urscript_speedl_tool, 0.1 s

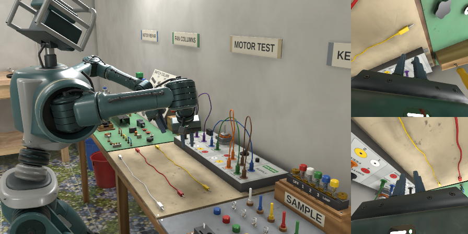R 44 479 1355, 8 93 35, -99 9 -3, 22. L -57 479 1558, 40 91 10, 25 -21 95, 22. Base. Camera 572, 0 26 96, 100 1 0

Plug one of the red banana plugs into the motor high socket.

speedl(in_tool([0.280, 0.047, -0.075, 0.03, 0.78, -0.32]), a=5) # right
rq_move(205) # right
speedl(in_tool([0.095, -0.076, -0.048, -0.02, 0.67, 0.67]), a=5) # left
rq_move(205) # left
set_base([0.000, 0.000, 0.00])
